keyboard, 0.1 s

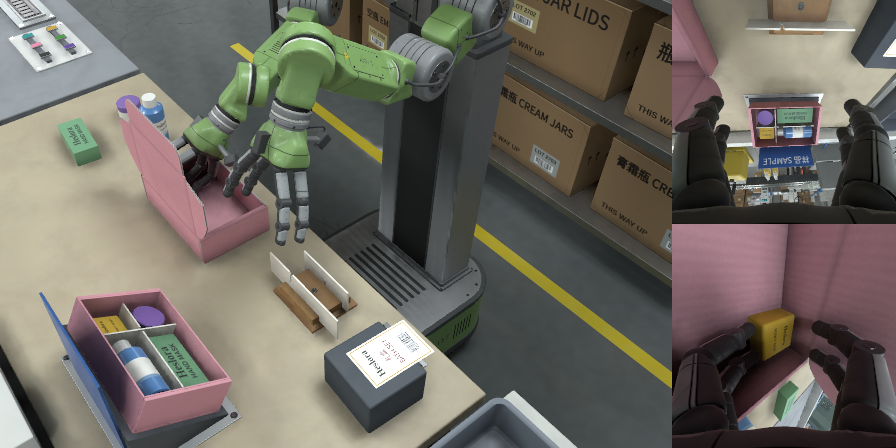R -327 924 1054, -64 68 -36, -47 -72 -52, 61, tips 18 -39 147, 18 38 147, -18 38 147, -18 -38 146. L -116 754 790, -29 90 -31, 62 -7 -78, 126, tips 18 74 147, 18 -74 147, -18 -74 147, -18 74 147. Base. Camera 977, 0 70 71, 100 0 0

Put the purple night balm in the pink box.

R> d1 r6 w1 x1
